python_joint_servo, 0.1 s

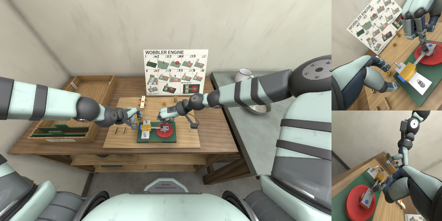R joints 129 21 29 115 -21 -18 -81, 409 17 123, -2 30 -95, -1 95 30, 0, tips 21 38 70, 14 43 106, 5 37 66, -9 34 57. L joints 152 28 23 139 21 17 -10, 419 141 123, -3 -15 -99, -98 18 0, 43, tips 13 -11 105, 20 -67 106, 5 -68 105, -8 -34 55. Torso joints 751. Base. Head 0 53. Camera 129 0 596, 60 0 -80, 0 -100 0
right.servo_j([2.255, 0.372, 0.500, 2.003, -0.363, -0.312, -1.405])
right.gripper.move(0.000)
right.move_thumb(0.021, 0.038, 0.070)
right.move_index(0.014, 0.043, 0.106)
right.move_middle(0.005, 0.037, 0.066)
right.move_ring(-0.009, 0.034, 0.057)
left.servo_j([2.649, 0.497, 0.399, 2.430, 0.366, 0.298, -0.179])
left.gripper.move(0.043)
left.move_thumb(0.013, -0.011, 0.105)
left.move_index(0.020, -0.067, 0.106)
left.move_middle(0.005, -0.068, 0.105)
left.move_ring(-0.008, -0.034, 0.055)
torso.move(0.751)
base.move(0.000, 0.000, 0.000)
head.move(-0.001, 0.919)

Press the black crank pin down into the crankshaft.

right.servo_j([2.252, 0.371, 0.500, 2.002, -0.363, -0.310, -1.407])
right.move_thumb(0.019, 0.038, 0.068)
right.move_index(0.014, 0.041, 0.105)
right.move_middle(0.005, 0.036, 0.063)
right.move_ring(-0.009, 0.034, 0.055)
left.gripper.move(0.044)
left.move_ring(-0.008, -0.033, 0.055)
